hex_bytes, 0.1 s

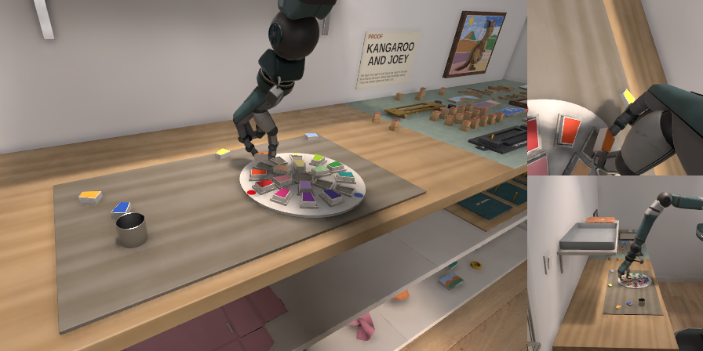R 8 267 591, 30 95 8, -83 22 51, 14, tips 15 26 125, 16 67 125, 6 44 67. Base. Camera 318, 2 48 88, 100 -4 0

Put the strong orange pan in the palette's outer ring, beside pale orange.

7FB807813800800800FF1800800800800800800800800800800800800
